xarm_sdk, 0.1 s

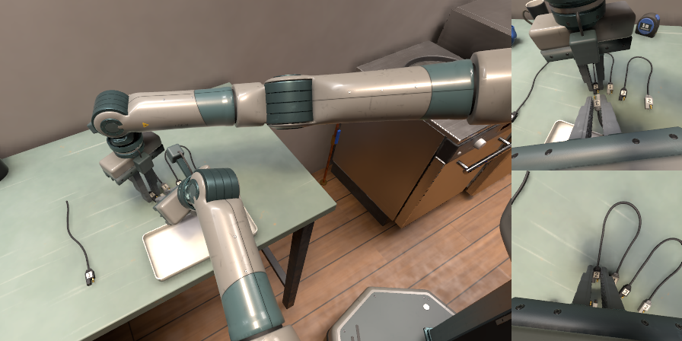R 819 -248 12, 0 0 -100, -55 -83 0, 16. L 763 -211 49, 59 -39 -71, -55 -83 0, 16. Camera 515 199 658, 5 -64 -77, -100 -6 -2
right.set_servo_cartesian([819.0, -248.0, 12.0, 180.0, -0.1, -33.5])
right.set_gripper_position(106)
left.set_servo_cartesian([762.9, -210.7, 49.4, -180.0, -45.1, -33.7])
left.set_gripper_position(105)

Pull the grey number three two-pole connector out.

right.set_servo_cartesian([818.3, -248.4, 12.3, 180.0, 0.0, -33.5])
right.set_gripper_position(205)
left.set_servo_cartesian([754.1, -205.8, 55.1, -179.9, -45.0, -34.3])
left.set_gripper_position(2)
